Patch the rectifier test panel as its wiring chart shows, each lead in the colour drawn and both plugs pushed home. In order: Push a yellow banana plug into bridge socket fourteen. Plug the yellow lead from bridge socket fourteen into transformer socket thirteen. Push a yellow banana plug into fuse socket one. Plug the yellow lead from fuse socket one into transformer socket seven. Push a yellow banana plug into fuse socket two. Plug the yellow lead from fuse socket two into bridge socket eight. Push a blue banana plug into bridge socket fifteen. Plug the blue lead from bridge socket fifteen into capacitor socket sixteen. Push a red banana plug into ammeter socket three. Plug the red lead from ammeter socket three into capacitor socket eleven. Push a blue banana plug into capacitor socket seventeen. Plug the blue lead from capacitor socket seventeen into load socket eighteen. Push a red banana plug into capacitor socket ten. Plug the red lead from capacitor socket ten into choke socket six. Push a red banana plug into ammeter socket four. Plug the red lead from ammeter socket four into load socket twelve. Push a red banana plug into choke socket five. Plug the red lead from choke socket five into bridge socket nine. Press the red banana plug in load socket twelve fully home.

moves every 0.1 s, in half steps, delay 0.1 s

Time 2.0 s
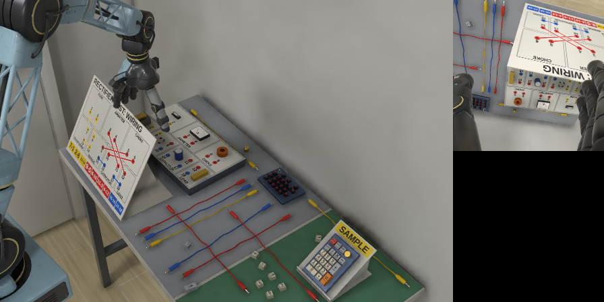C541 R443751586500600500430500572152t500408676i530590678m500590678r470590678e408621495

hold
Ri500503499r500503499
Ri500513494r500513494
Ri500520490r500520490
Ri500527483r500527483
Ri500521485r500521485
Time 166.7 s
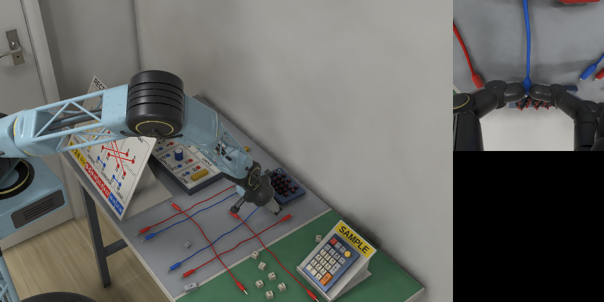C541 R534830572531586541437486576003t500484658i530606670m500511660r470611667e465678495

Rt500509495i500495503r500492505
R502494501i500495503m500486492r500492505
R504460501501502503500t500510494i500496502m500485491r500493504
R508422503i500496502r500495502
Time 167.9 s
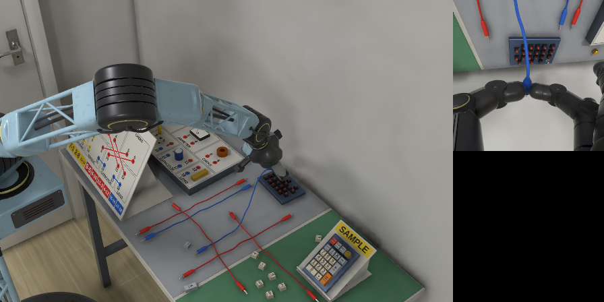C541 R538789574528588539446481582003t500484658i530598675m500511661r470598675e450661481

R505416504499512510500m500478486e477472499
R505424504501514511500t500515490i500502499
R501428503500514513500m500477485
R501428503500514513500
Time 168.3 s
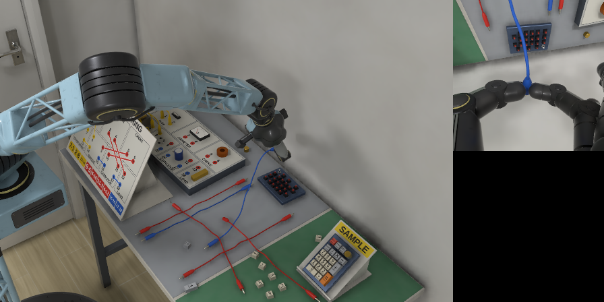C541 R539773574525590536455478586003t500484658i530602673m500511661r470601673e445655482

R501430503498514512500t500516489i500498501m500476483r500499501
R502432501498516512500r500498501
R499430502497518514500t500517488i500497501m500475482r500497501
R497426503497522514500t500516489i500496502m500476483r500497501
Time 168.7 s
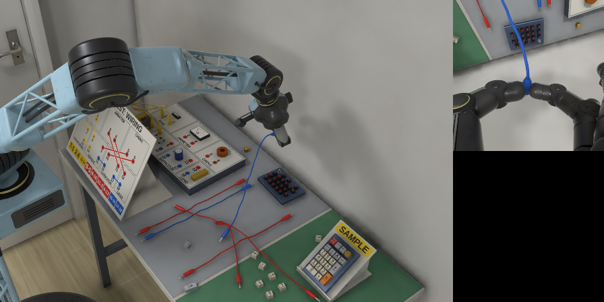C541 R539758575521592533466475591003t500484658i530600674m500510661r470600674e441649485

R494424506499524516500t500517488i500496502m500474482r500497501
R490420509498528518500t500518487m500473480r500497501
R484428516495532521500r500498501e486472542
R477438524495534521500t500519486m500472479e488472547
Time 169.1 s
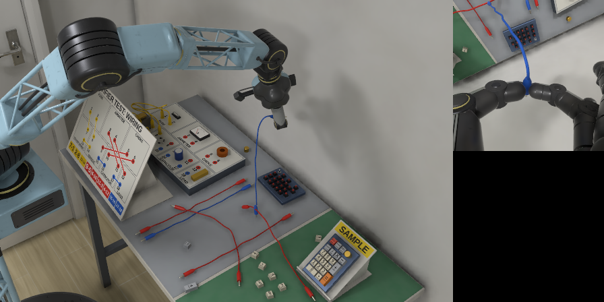C541 R537743576516595529486473595003t500484658i530596676m500510661r470596675e437642492

R467456535493534521500e490474554
R459470541493534521500t500520486m500471479
R450482549491534520500
R446486554491536520500
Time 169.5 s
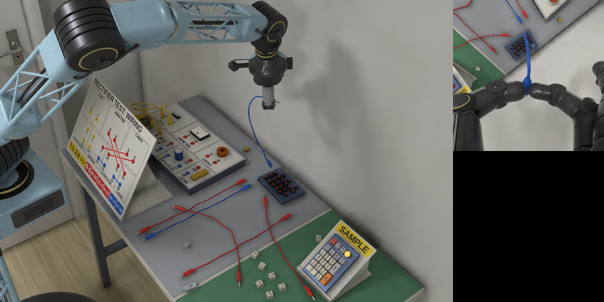C541 R530735583508597521513478597003t500484658i530596676m500511661r470596676e434637503

R444488555491536520500
R446490554490536518500i500498501m500470478r500499501
R447494550490532516500
R450498549491530514500e497494541
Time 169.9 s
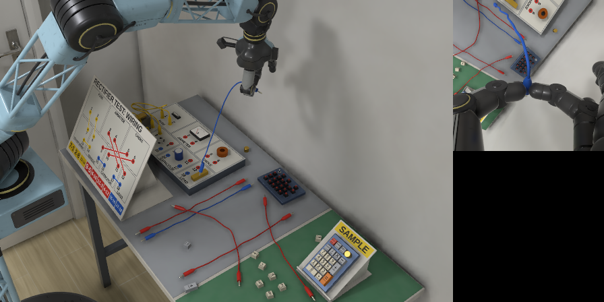C541 R519732593500599514540487591003t500484658i530595676m500511661r470596676e432633515

R454506544492524512500
R456514542492520510500
R459518541495516509500
R461520540496514507500
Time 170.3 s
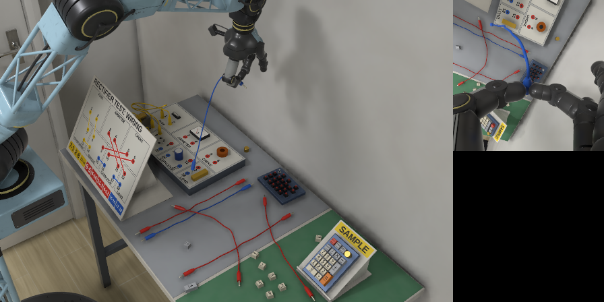C541 R509734602494599509555496583003t500484658i530595676m500511661r470595676e431633522

R475514525497510503500
hold
R499500497t500519486m500472479r500499500
Rt500516488i500497501m500476484r500497501
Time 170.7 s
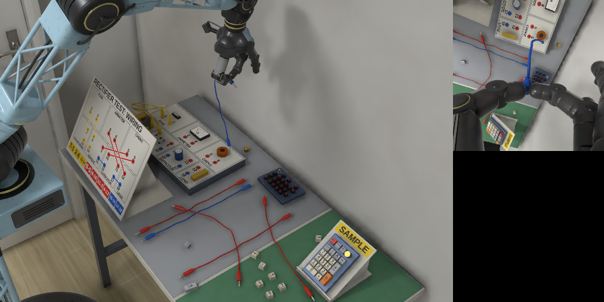C541 R505736606493599507560499580003t500484658i530595676m500511661r470595677e431632524

R500500500t500512491i500494502m500481488r500495502
Rt500510493i500495502m500486492
Ri500499500r500499500
R501500498i500503499r500502499
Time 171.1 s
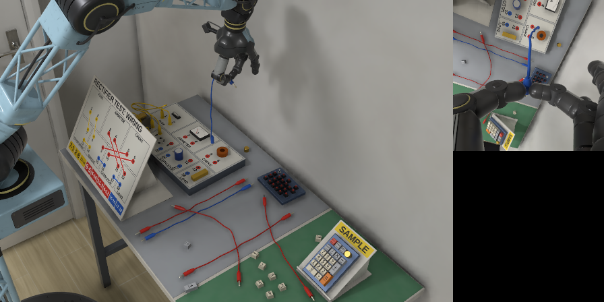C541 R505736606493599507560498580003t500484658i530590678m500511661r470590678e431632524

hold
hold
Ri500502499r500502499
hold
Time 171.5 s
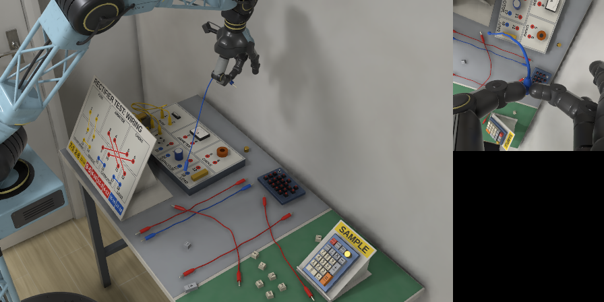C541 R505736606493599507560498580003t500484658i530593677m500511662r470593677e431632524

hold
hold
hold
hold
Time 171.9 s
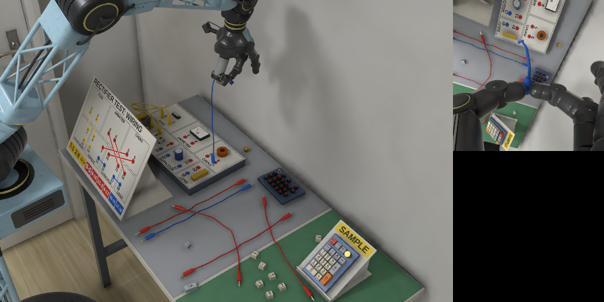C541 R505736606493599507560498580003t500484658i530594676m500511662r470594676e431632524

hold
hold
hold
hold
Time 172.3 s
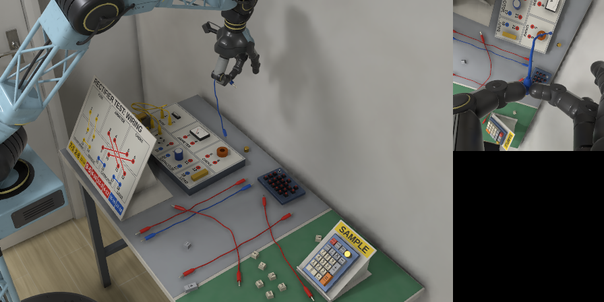C541 R505736606493599507560498580003t500484658i530594676m500511662r470594676e431632524

hold
hold
hold
hold
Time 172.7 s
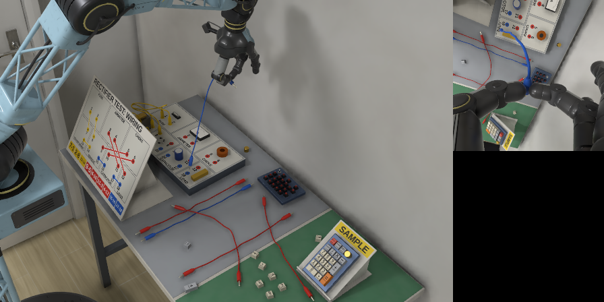C541 R505736606493599507560498580003t500484658i530594676m500511662r470594676e431632524

hold
hold
hold
hold
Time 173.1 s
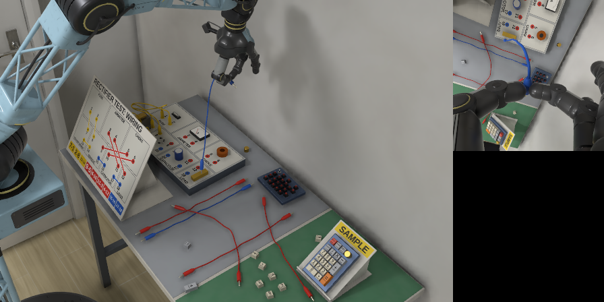C541 R505736606493599507560498580003t500484658i530594676m500511662r470594676e431632524

hold
hold
hold
hold
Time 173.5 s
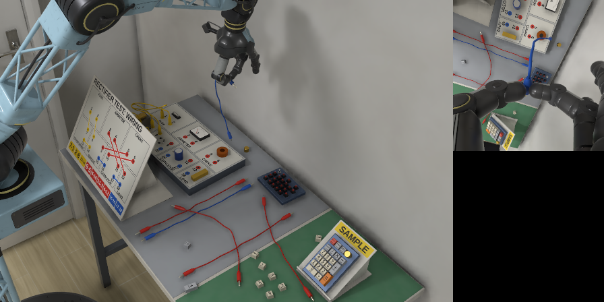C541 R505736606493599507560498580003t500484658i530594676m500511662r470594676e431632524

hold
hold
hold
hold
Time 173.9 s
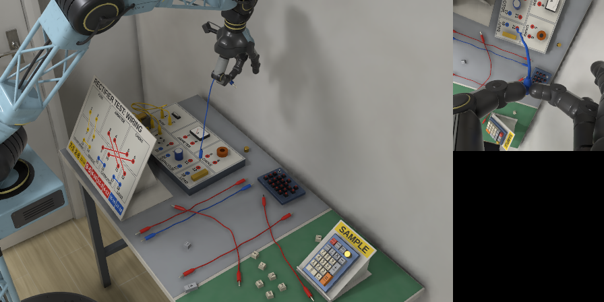C541 R505736606493599507560498580003t500484658i530594676m500511662r470594676e431632524

hold
hold
hold
hold
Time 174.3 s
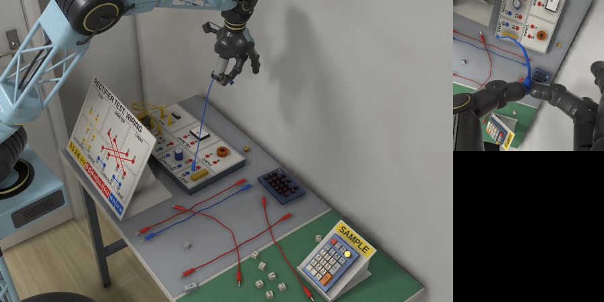C541 R505736606493599507560498580003t500484658i530594676m500511662r470594676e431632524

hold
hold
hold
hold
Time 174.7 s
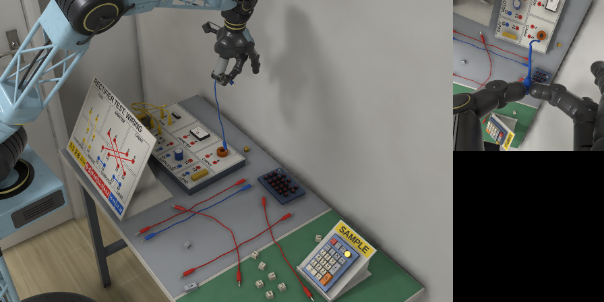C541 R505736606493599507560498580003t500484658i530594676m500511662r470594676e431632524

hold
hold
hold
hold
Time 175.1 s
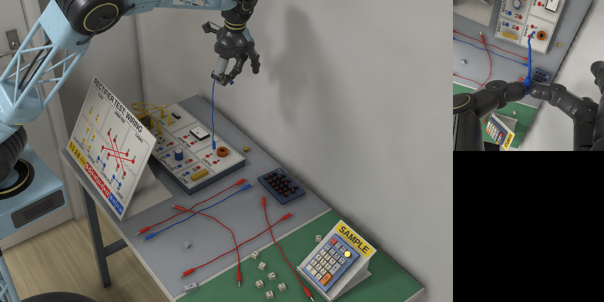C541 R505736606493599507560498580003t500484658i530594676m500511662r470594676e431632524

hold
hold
hold
hold
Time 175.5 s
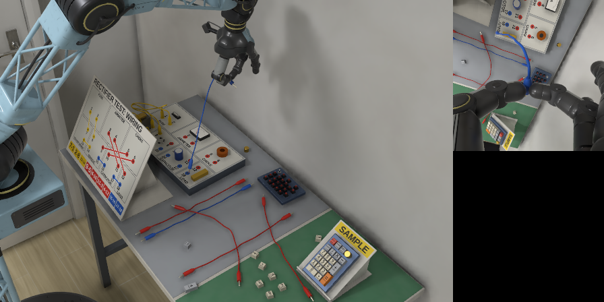C541 R505736606493599507560498580003t500484658i530594676m500511662r470594676e431632524

hold
hold
hold
hold
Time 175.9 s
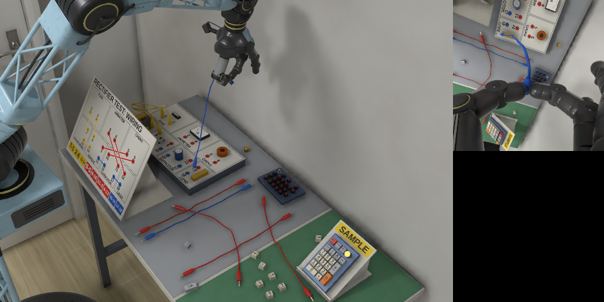C541 R505736606493599507560498580003t500484658i530594676m500511662r470594676e431632524

hold
hold
hold
hold
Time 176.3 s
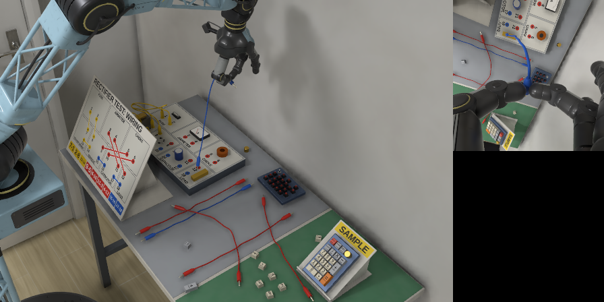C541 R505736606493599507560498580003t500484658i530594676m500511662r470594676e431632524

hold
hold
hold
hold
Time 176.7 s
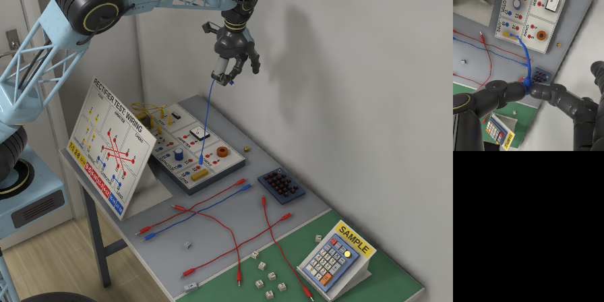C541 R505736606493599507560498580003t500484658i530594676m500511662r470594676e431632524

hold
hold
hold
hold
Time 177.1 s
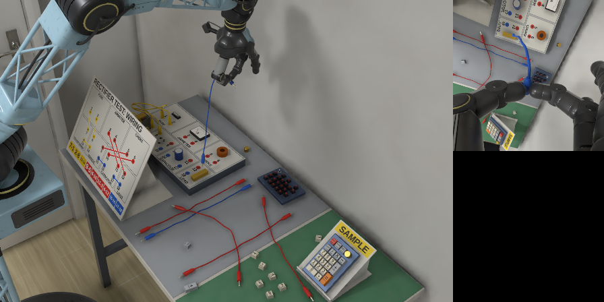C541 R505736606493599507560498580003t500484658i530594676m500511662r470594676e431632524

hold
hold
hold
hold
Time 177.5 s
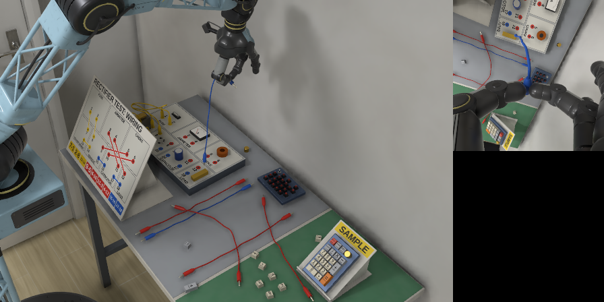C541 R505736606493599507560498580003t500484658i530594676m500511662r470594676e431632524

hold
hold
hold
hold
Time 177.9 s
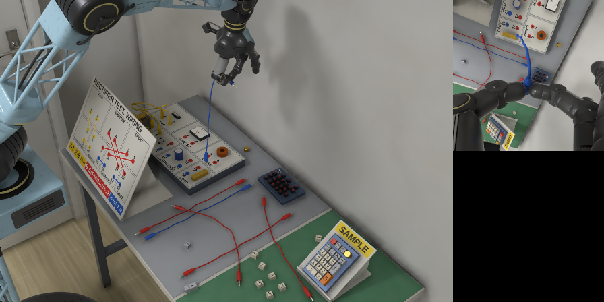C541 R505736606493599507560498580003t500484658i530594676m500511662r470594676e431632524

hold
hold
hold
hold
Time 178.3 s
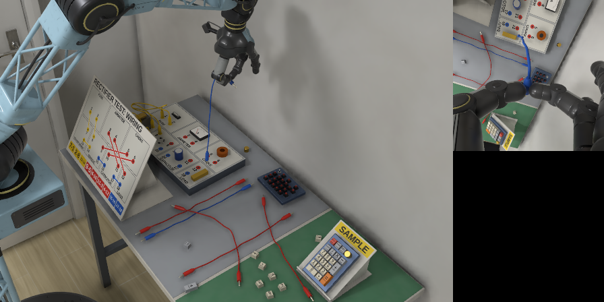C541 R505736606493599507560498580003t500484658i530594676m500511662r470594676e431632524

hold
hold
hold
hold
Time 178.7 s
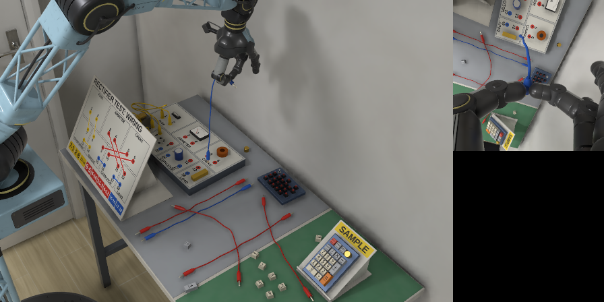C541 R505736606493599507560498580003t500484658i530594676m500511662r470594676e431632524

hold
hold
hold
hold
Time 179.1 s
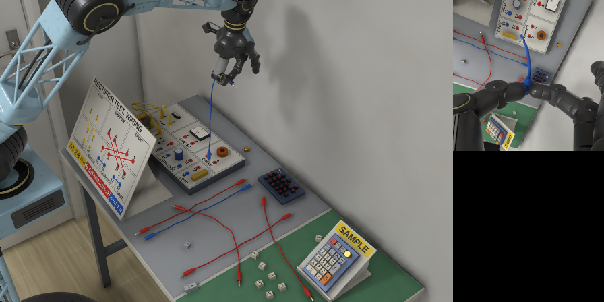C541 R505736606493599507560498580003t500484658i530594676m500511662r470594676e431632524

hold
hold
hold
hold
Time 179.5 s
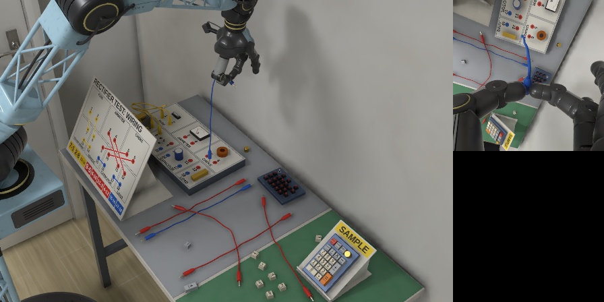C541 R505736606493599507560498580003t500484658i530594676m500511662r470594676e431632524

hold
hold
hold
hold
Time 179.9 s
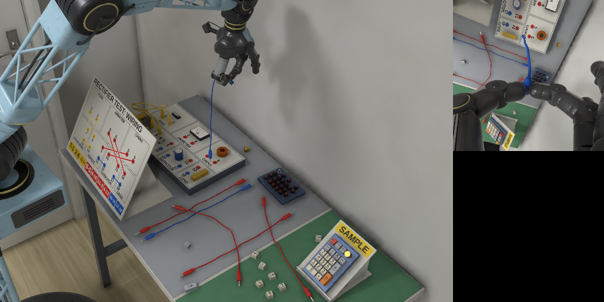C541 R505736606493599507560498580003t500484658i530594676m500511662r470594676e431632524

hold
hold
hold
hold
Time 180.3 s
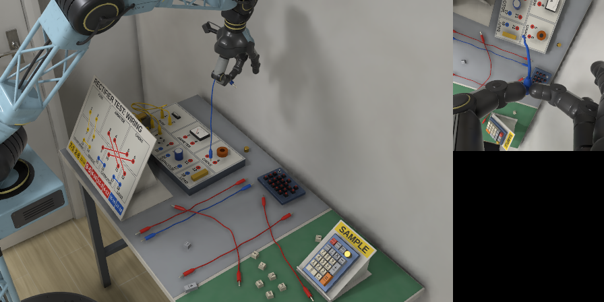C541 R505736606493599507560498580003t500484658i530594676m500511662r470594676e431632524

hold
hold
R505504504504500506500
R513508506511500512500
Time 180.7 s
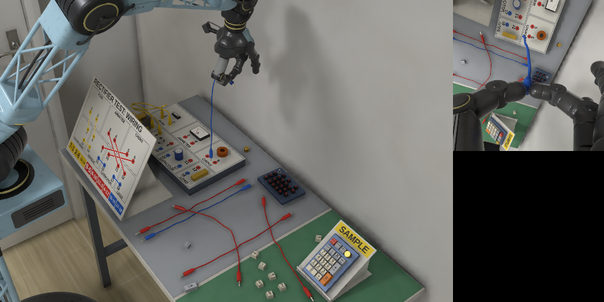C541 R505736606493599507560498580003t500484658i530594676m500511662r470594676e432633524

R516512508515500513500
R516510508515500513500m500484490r500501500
R511508510513500513500m500485491
R511512510513500513500
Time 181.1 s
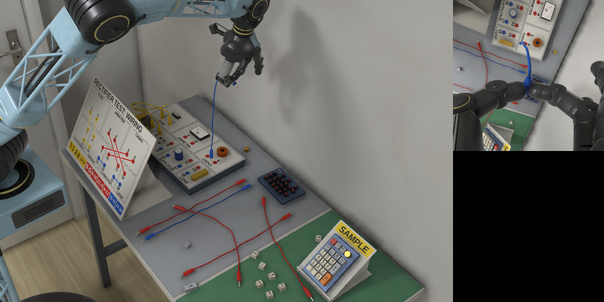C541 R508738608484597516560497580003t500484658i530594676m500511662r470595676e439639521

R512516508515500513500
R506516506514500515500
R499518508515500513500
R494524511513500513500e530532474
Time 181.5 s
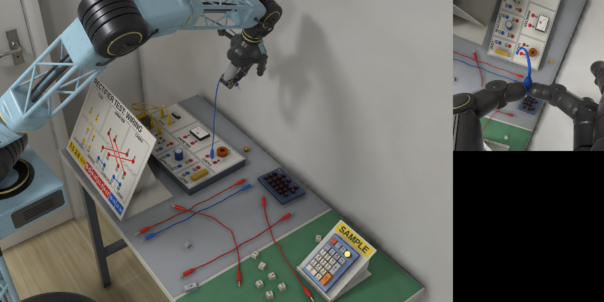C541 R509741610475593525560495580003t500484658i530594676m500511662r470595676e445645517

R487528515513500513500
R481528519514500515500
R470532526514500515500
R459536533515502513500
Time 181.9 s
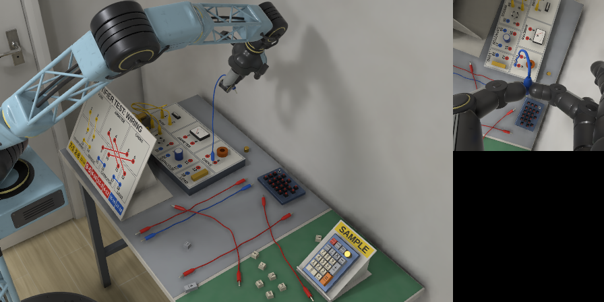C541 R506747614466588533560494579003t500484658i530594676m500511662r470595676e451651514

R448544542515502513500
R437552550515500513500t500511492m500482488
R429560554513500513500t500513491m500479486
R424566557515500513500t500515489m500476483
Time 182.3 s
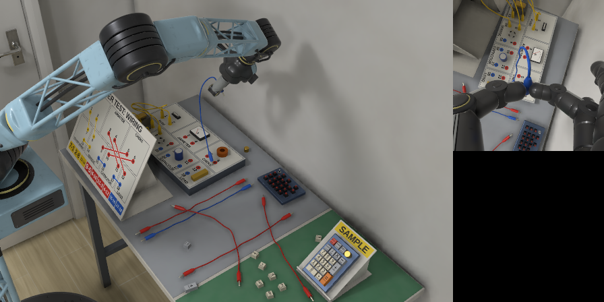C541 R495756622458581541561492579003t500484658i530594676m500511662r470595676e455657513

R421570552515500513500t500517488m500474481
R421576547515500513500t500518487m500471478e537556489
R420580543515500513500t500519486m500470477
R421584539515502513500
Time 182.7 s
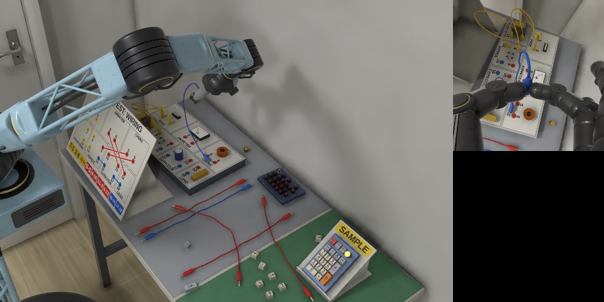C541 R479770633451573548562491578003t500485658i530594676m500511662r470595676e462667512

R422586531515502513500
R422588524515500513500
R422590514513500513500
R425592504513500513500
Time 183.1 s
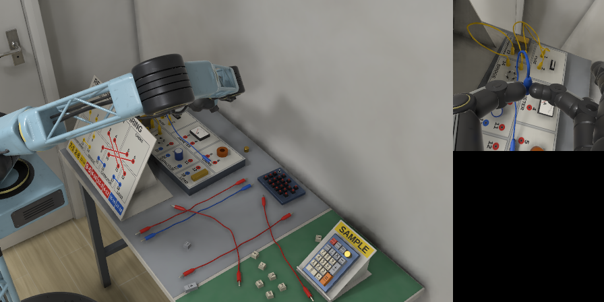C541 R463787639445563554563489577003t500485658i530594676m500511662r470595676e470683510

R426590494513500513500
R430588487513502511500
R442580483509502510500
R457572483506500506500
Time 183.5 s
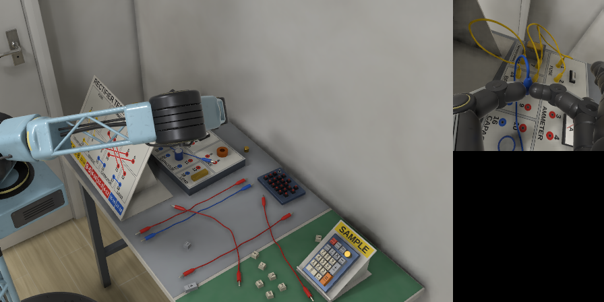C541 R448805638440554559564488576003t500485658i530594676m500511662r470595676e476702504

R475566487503500503500
R486558491t500516488i500499501m500474481r500498501
R495536496t500513491i500495502m500479486r500495502
R498514499t500510493m500483489
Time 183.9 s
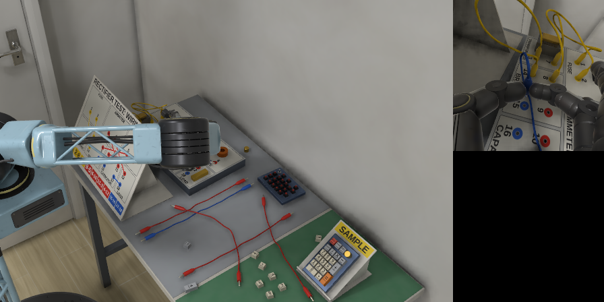C541 R443817636439551561565488575003t500485658i530594677m500511662r470594677e478712503

Ri500498500r500498500
Rt500509494i500502499m500485491r500501499
Ri500503499r500503499
Ri500503499r500503499
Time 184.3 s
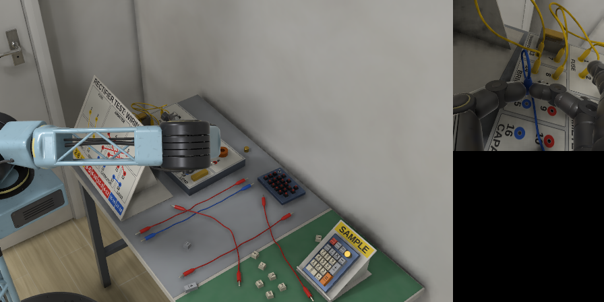C541 R443818636439551560565488575003t500484658i530591677m500511662r470591677e478712503

hold
R503502499502500501500
R508506496504500499500
R510510495
